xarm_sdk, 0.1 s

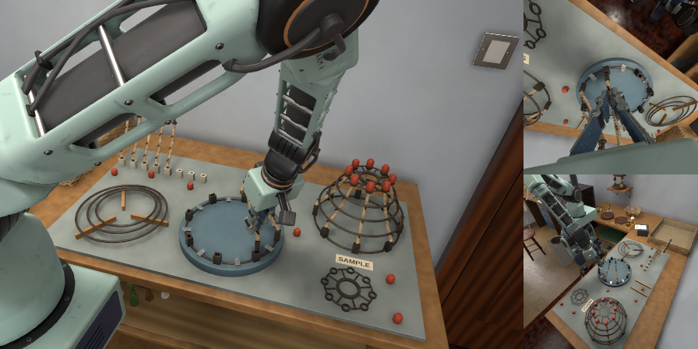R 424 -209 133, 24 23 -94, -71 71 -1, 7. Base. Camera -164 -320 686, 81 15 -57, 23 -97 8
arm.set_servo_cartesian([424.4, -209.5, 132.9, -179.5, 19.5, -134.7])
arm.set_gripper_position(43)
base.move(0.0, 0.0, 0.0)

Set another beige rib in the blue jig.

arm.set_servo_cartesian([424.4, -209.5, 128.0, -179.4, 19.4, -134.7])
arm.set_gripper_position(0)
base.move(0.0, -0.1, 0.0)
